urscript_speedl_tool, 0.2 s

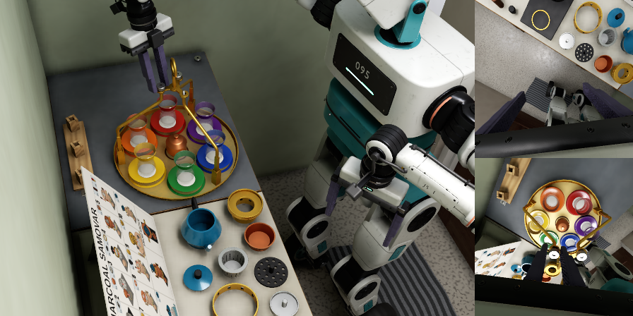R -145 1080 1151, 17 97 -17, 71 0 70, 28. L 318 1094 750, 0 100 0, -83 0 55, 128. Base. Camera 1352, 4 76 65, 100 -5 0

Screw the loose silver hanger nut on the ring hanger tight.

speedl(in_tool([-0.001, -0.004, 0.001, -0.12, 0.00, -0.50]), a=5) # right
rq_move(200) # right
speedl(in_tool([0.000, 0.000, 0.000, 0.00, 0.00, 0.00]), a=5) # left
rq_move(0) # left
set_base([0.000, 0.000, 0.00])
